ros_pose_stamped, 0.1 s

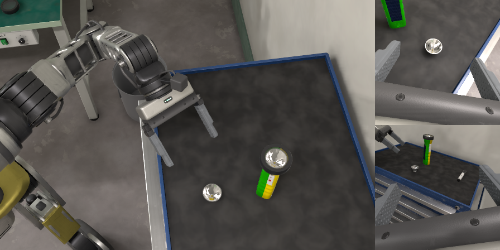R 362 -95 1194, 33 94 -9, 89 -28 36, 110. L 339 364 1087, 76 -23 -60, -29 -96 0, 99. Camera 606 36 1941, -31 37 -88, 79 61 -2
right_pose: {position: {x: 0.3623, y: -0.0954, z: 1.1937}, orientation: {x: -0.512, y: -0.530, z: -0.614, w: 0.283}}
right_gripper: {position: 0.1100}
left_pose: {position: {x: 0.3388, y: 0.3643, z: 1.0867}, orientation: {x: 0.886, y: -0.131, z: 0.440, w: 0.064}}
left_gripper: {position: 0.0993}

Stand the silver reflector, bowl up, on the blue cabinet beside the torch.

finished: true
